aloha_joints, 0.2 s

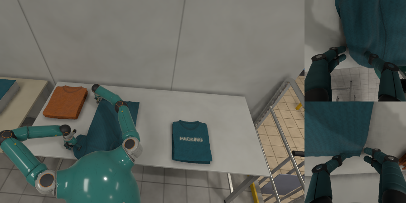R joints 113 38 -84 40 79 -71 -30, 769 -224 31, 34 -18 -92, 50 86 2, 42, tips 0 -30 145, 12 29 146, -12 29 146. L joints 132 59 -106 126 -83 63 -40, 392 100 25, 0 -1 -100, -64 -77 1, 44, tips 0 31 145, 12 -30 147, -12 -30 147. Torso joints 376. Base. Camera -461 -50 1332, 59 -32 -74, -44 -90 4
[2.309, 1.035, -1.847, 2.206, -1.445, 1.107, -0.702, 0.35, 0.000, 0.031, 0.145, 0.012, -0.030, 0.147, -0.012, -0.030, 0.147, 1.970, 0.671, -1.470, 0.698, 1.384, -1.237, -0.518, 0.33, 0.000, -0.030, 0.145, 0.012, 0.029, 0.146, -0.012, 0.029, 0.146, 0.376, 0.000, 0.000, 0.000]

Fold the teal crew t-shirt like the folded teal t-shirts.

[2.309, 1.035, -1.847, 2.207, -1.445, 1.107, -0.702, 0.35, 0.000, 0.030, 0.145, 0.012, -0.030, 0.147, -0.012, -0.030, 0.147, 1.965, 0.670, -1.469, 0.695, 1.382, -1.232, -0.520, 0.33, 0.000, -0.030, 0.145, 0.012, 0.029, 0.146, -0.012, 0.029, 0.146, 0.376, 0.000, 0.000, 0.000]
